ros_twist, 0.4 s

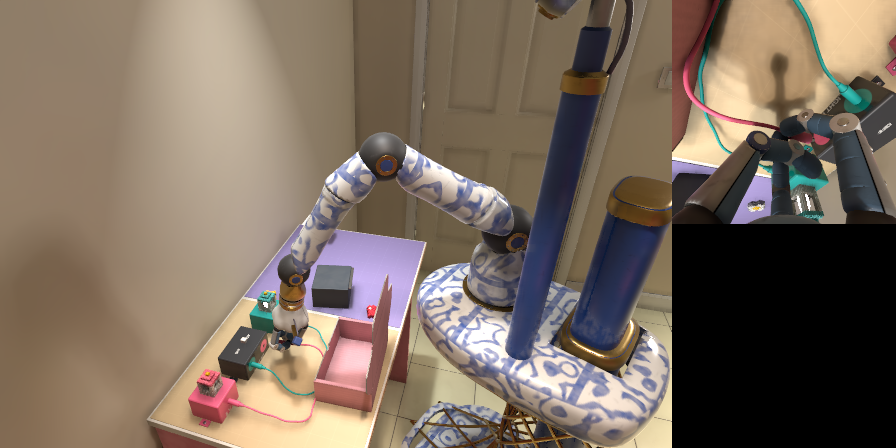R 423 370 54, 14 8 -99, 87 47 16, 14, tips 0 28 101, 8 0 129, -8 0 129. Base. Camera -244 846 892, 61 -61 -51, -73 -69 -4

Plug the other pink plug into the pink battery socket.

twist: {linear: {x: 0.019, y: 0.016, z: -0.050}, angular: {x: -0.02, y: 0.03, z: 0.00}}
gripper: {position: 0.010}
thumb: {thumb_x: 0.000, thumb_y: 0.000, thumb_z: 0.000}
index: {index_x: 0.000, index_y: 0.000, index_z: 0.000}
middle: {middle_x: 0.000, middle_y: 0.000, middle_z: 0.000}
cmd_vel: {linear: {x: 0.000, y: 0.000}, angular: {z: 0.000}}
